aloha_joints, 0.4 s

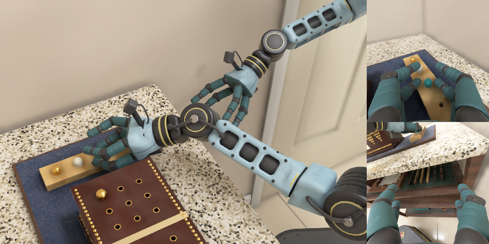R joints -37 41 -2 116 90 -22 43, 394 -212 770, 68 57 -46, 49 -82 -30, 112, tips 19 -66 131, 19 66 131, -19 66 131, -19 -66 131. L joints 25 -7 -39 72 -40 -43 145, 651 -25 856, 93 -9 -36, -9 -100 0, 27, tips 19 21 132, 19 -22 131, -19 -22 131, -19 21 131. Torso joints 677. Base. Camera 509 622 1545, -3 -72 -69, -100 4 1
[0.442, -0.124, -0.679, 1.257, -0.692, -0.751, 2.524, 0.24, 0.019, 0.021, 0.132, 0.019, -0.022, 0.131, -0.019, -0.022, 0.131, -0.019, 0.021, 0.131, -0.642, 0.722, -0.038, 2.026, 1.578, -0.377, 0.751, 1.00, 0.019, -0.066, 0.131, 0.019, 0.066, 0.131, -0.019, 0.066, 0.131, -0.019, -0.066, 0.131, 0.677, 0.000, 0.000, 0.000]

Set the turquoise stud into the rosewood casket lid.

[0.440, -0.125, -0.679, 1.260, -0.690, -0.755, 2.520, 0.14, 0.019, 0.015, 0.132, 0.019, -0.017, 0.131, -0.019, -0.017, 0.131, -0.019, 0.016, 0.131, -0.641, 0.722, -0.039, 2.025, 1.577, -0.377, 0.752, 1.00, 0.019, -0.066, 0.131, 0.019, 0.066, 0.131, -0.019, 0.066, 0.131, -0.019, -0.066, 0.131, 0.677, 0.000, 0.000, 0.000]
